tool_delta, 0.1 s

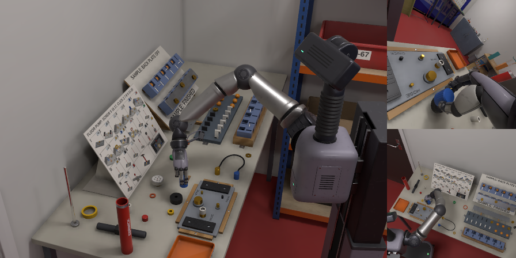R -32 1036 1309, 2 100 0, 4 0 -100, 25, tips 13 19 105, 20 55 106, 5 56 105, -9 36 47. Base. Camera 1126, 0 53 85, 100 0 0

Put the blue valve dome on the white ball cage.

R525541496499500474485t501511498i499494499m500496499r500500500 B500500500
